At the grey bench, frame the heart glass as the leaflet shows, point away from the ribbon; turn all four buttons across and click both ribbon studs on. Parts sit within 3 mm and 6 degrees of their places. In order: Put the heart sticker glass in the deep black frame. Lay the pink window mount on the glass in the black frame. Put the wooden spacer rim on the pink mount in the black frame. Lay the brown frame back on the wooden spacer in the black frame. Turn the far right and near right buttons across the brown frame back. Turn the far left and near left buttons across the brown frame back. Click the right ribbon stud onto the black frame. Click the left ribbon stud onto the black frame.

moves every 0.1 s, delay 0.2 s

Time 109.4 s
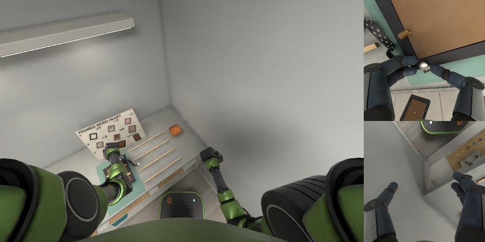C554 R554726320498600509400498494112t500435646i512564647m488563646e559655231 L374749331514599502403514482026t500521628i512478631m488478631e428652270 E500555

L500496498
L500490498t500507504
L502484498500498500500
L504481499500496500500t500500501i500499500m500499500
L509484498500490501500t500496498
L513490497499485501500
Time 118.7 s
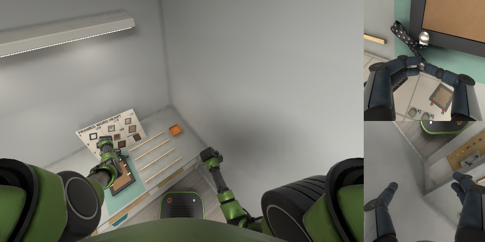C554 R555726319498600509400498494112t500435646i512564647m488563646e559655231 L362746337514598512424519438006t500508627i512485631m488485630e415645282 E500555

L467503475504523499500
L468502475504522500500
L476501476504518500500
L487499477503513500500
L500497478502508500500
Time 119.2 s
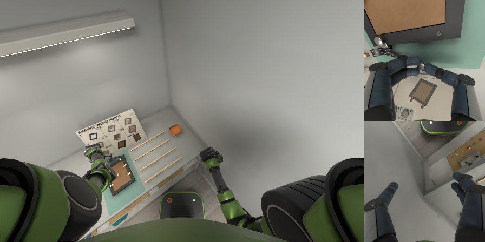C554 R555726319498600509400498494112t500435646i512564647m488563646e560655231 L348748327520597512408523468006t500508627i512485631m488485630e409644277 E500555

L509496479
L513495481500501501500
L513496483
L512497484
L510498486
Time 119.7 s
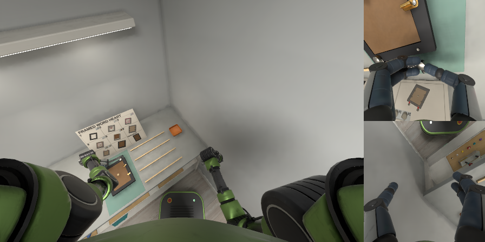C554 R555726319498600509400498494112t500435646i512564647m488563646e559655231 L349747319521597512405523478006t500508627i512485631m488485630e416649269 E500555

L507499491
hold
hold
L501499499
hold
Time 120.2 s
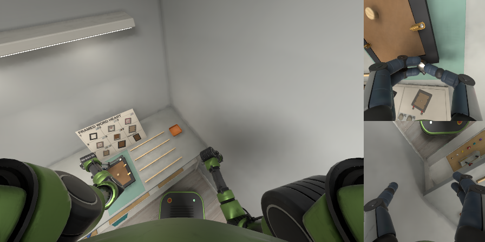C554 R555726319498600509400498494112t500435646i512564647m488563646e559655231 L352747314521597512405523477006t500508627i512485631m488485630e420651266 E500555

hold
L501500499501500499500
L501502499
L501503499501500498500
L501503499
L501503500
L501504500
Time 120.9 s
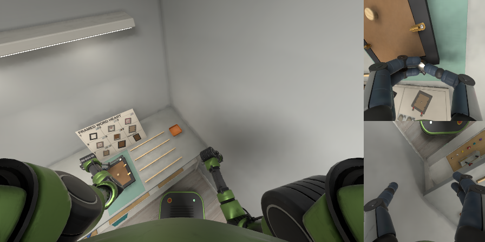C554 R555726319498600509400498494112t500435646i512564647m488563646e559655231 L352748314523597513406525478006t500508627i512485631m488485630e419651266 E500555

L502504499
L501505499
L501505499
L501506499
L501507499
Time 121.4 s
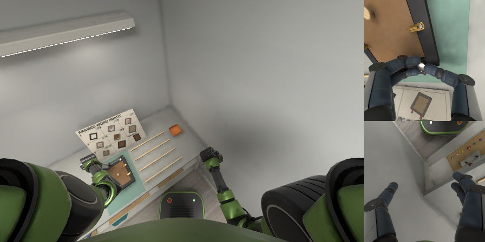C554 R554726320498600509400498494112t500435646i512564647m488563646e559655231 L351749315523596513406525478006t500508627i512485631m488484630e417651267 E500555

L501508499
hold
hold
hold
L502504500
L502502500
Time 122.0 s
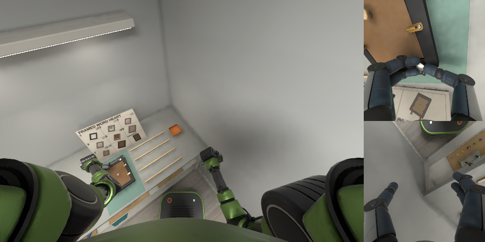C554 R554726320498600509400498494112t500435646i512564647m488563646e559655232 L351750315523596513406525478005t500507626i512484630m488484629e416650268 E500555

L502500500
L502498499
L502496499
L502495499
L502495500
hold
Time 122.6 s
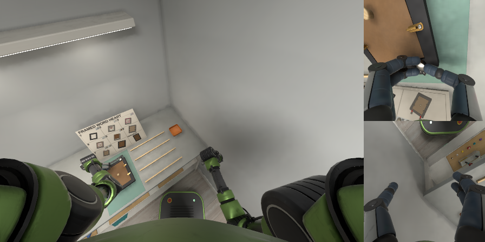C554 R555726320498600509400499494112t500435646i512564647m488563646e560655231 L352749314523596513406526478006t500508627i512485631m488485630e418651267 E500555

L501496499
hold
hold
hold
L501500499
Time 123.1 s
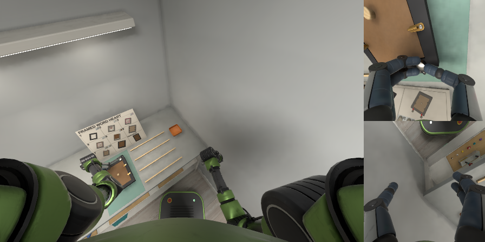C554 R555726319498600509400498494112t500435646i512564647m488563646e560655231 L352748314523596513406525478006t500508627i512485631m488485630e419651266 E500555

L501501499
L501502499
L501502499m500504498
L501502499t500501500i500503498m500501499
Lt500509502i500498499m500497500
Lt500514502i500494499m500494500
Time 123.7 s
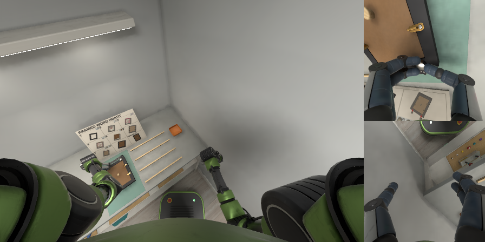C554 R555726319498600509400498494112t500435646i512564647m488563646e560655231 L352749314523596513406526478006t500508627i512485631m488485630e418651267 E500555

Lt500515503i500493500m500493501
Lt500515503i500494500
Lt500514504i500497500
Lt500513504i500499500m500499500
L501501498t500513505
